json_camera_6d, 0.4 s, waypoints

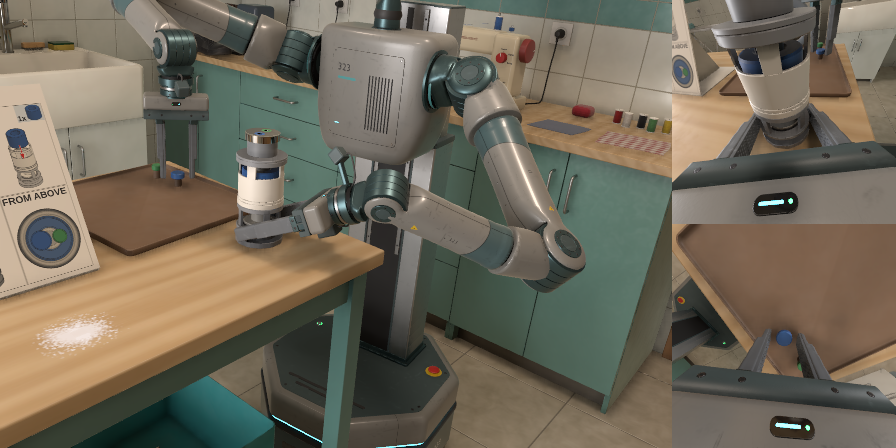R -339 -112 1335, -8 92 39, -97 1 -24, 48. L -145 1 1128, -87 18 45, 38 -33 86, 83. Base. Camera 473, 8 -92 -38
{"right": {"position": [-0.339, -0.112, 1.335], "rotation": [0.222, 0.394, -0.892, -0.972, 0.015, -0.235], "gripper": 0.048}, "left": {"position": [-0.145, 0.001, 1.128], "rotation": [-0.303, -0.927, -0.219, 0.380, -0.328, 0.865], "gripper": 0.083}, "base": [0.000, 0.000, 0.000]}

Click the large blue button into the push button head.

{"right": {"position": [-0.339, -0.112, 1.335], "rotation": [0.224, 0.389, -0.893, -0.971, 0.016, -0.237], "gripper": 0.018}, "left": {"position": [-0.145, 0.001, 1.128], "rotation": [-0.303, -0.928, -0.218, 0.378, -0.327, 0.866], "gripper": 0.073}, "base": [0.000, 0.000, 0.000]}
